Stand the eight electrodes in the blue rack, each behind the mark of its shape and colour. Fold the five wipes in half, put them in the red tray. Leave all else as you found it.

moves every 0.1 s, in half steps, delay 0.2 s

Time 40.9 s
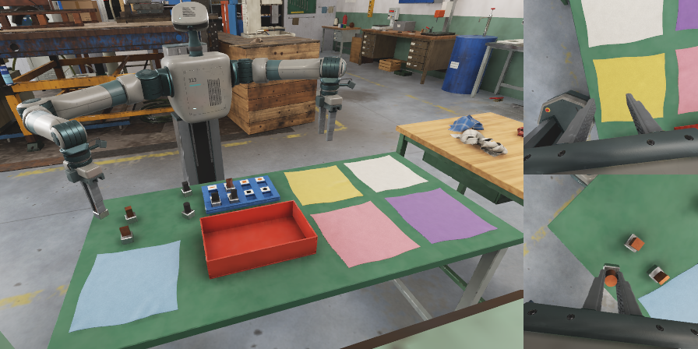C531 R365640438500600500585500448021e301577495 L563618523500600500528500404063e579566606

R619484553500518500500
R621494555500520500500e567506450
R623496557500520500500e575506448
R621496557500520500500e581502447
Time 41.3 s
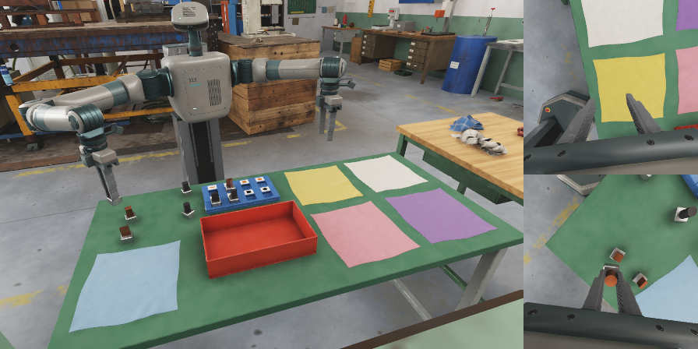C531 R379632444499600500581500442021e307577489 L563618523500600500528500404063e579566606

R623496557500518498500
R623494555500518498500
R623496555500518498500
R621496557500520500500
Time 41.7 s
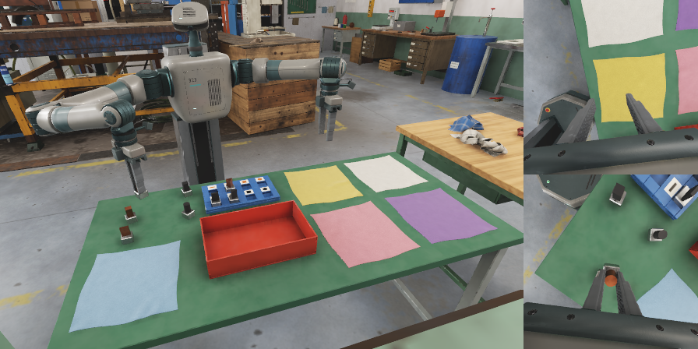C531 R398632453499600500575501433021e319578482 L563618523500600500528500404063e579566606

R621496557500520500500
R621496557500520500500
R621496555500518498500
R621496555500518498500
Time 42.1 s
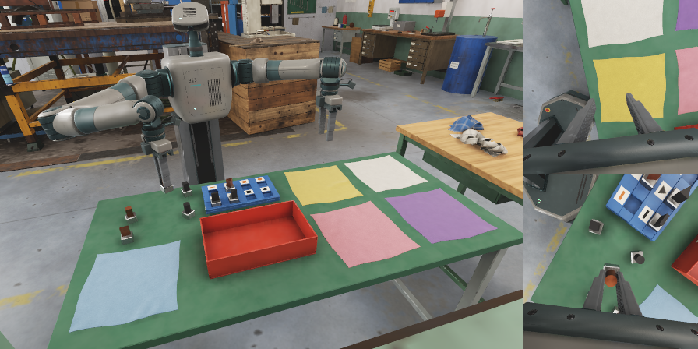C531 R417632462499600500567500426021e335579474 L563618523500600500528500404063e579566606

R621496555500518498500
R621496555500520500500e625498479
R621496557500520500500e627484485
R621496557500520498500e622466489
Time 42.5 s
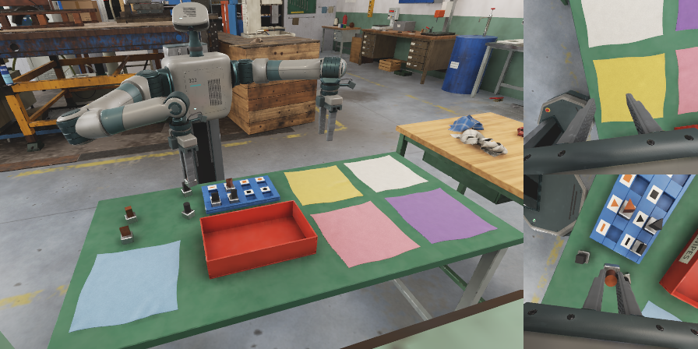C531 R437632470499600500559500419021e353581469 L563618523500600500528500404063e579566606

R621494555500520498500
R621496555500518498500
R621494555500518498500
R621496555500518498500
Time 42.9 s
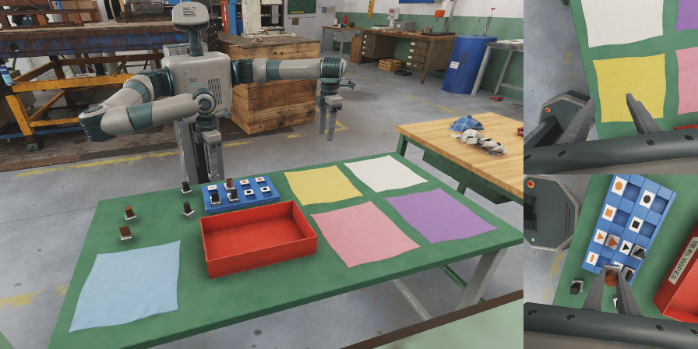C531 R458632480499600500549500413021e378576467 L563618524500600500528500404063e579566606

R619496555500520498500
R619496555500520500500
R617498555500520500500
R609510552500518500500
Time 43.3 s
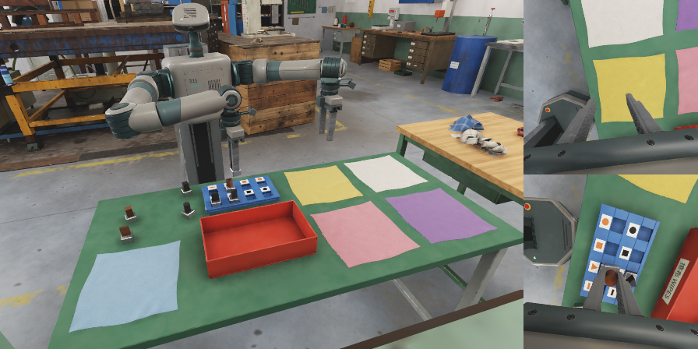C531 R475632487499600500541501409021e393576469 L563618523500600500528500404063e579566606

R595526545498514498500
R564548530498510498500
R533562516
R510564505
